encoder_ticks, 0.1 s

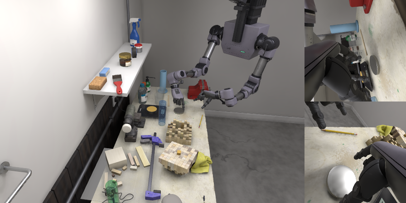R joints 35 -7 69 28 -88 -64, 602 -112 59, 1 0 -100, 35 94 0, 69, tips 15 -11 123, 26 104 125, 5 43 71, -11 40 63, -27 37 57. L joints 5 -4 88 -120 64 40, 521 9 102, 79 -30 -53, 30 95 -9, 66, tips 15 8 124, 25 -101 126, 5 -43 74, -11 -40 66, -27 -38 59. Torso joints 702. Base. Camera 1697 774 941, -58 -63 -52, -74 67 1
2446,1968,2831,2362,1051,1324,69,15,-11,123,26,104,125,5,43,71,-11,40,63,-27,37,57,2103,1998,3052,681,2781,2501,66,15,8,124,25,-101,126,5,-43,74,-11,-40,66,-27,-38,59,702,0,0,2048

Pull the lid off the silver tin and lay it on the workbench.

2441,1958,2921,2354,974,1366,67,16,-11,123,26,103,126,5,43,74,-12,40,65,-27,38,59,2103,1998,3052,681,2781,2501,66,15,9,124,26,-102,125,5,-44,73,-11,-40,66,-27,-37,58,702,0,0,2048
